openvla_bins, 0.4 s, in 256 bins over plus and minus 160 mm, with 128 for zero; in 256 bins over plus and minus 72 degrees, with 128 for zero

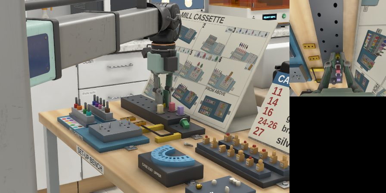R 49 13 1302, 0 97 25, 87 -13 48, 13. Camera 390, -1 -97 -25

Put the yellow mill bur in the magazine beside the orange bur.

128 121 126 128 128 128 22
